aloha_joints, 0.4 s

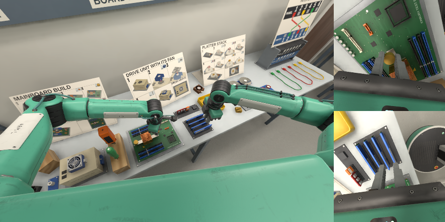R joints 57 58 -76 120 68 -86 -32, 467 -270 1001, 1 0 -100, -100 -5 -1, 18. L joints 70 18 -103 101 -112 75 155, 470 1 918, -1 0 -100, -93 37 1, 23. Torso joints 801. Base. Camera 128 -11 1583, 58 -7 -81, -13 -99 0
[1.226, 0.322, -1.792, 1.754, -1.958, 1.317, 2.709, 0.20, 0.996, 1.020, -1.321, 2.099, 1.182, -1.498, -0.566, 0.16, 0.801, 0.000, 0.000, 0.000]

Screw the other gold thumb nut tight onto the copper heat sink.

[1.227, 0.326, -1.791, 1.753, -1.956, 1.317, 2.703, 0.00, 0.996, 1.020, -1.321, 2.099, 1.182, -1.498, -0.567, 0.16, 0.801, 0.000, 0.000, 0.000]
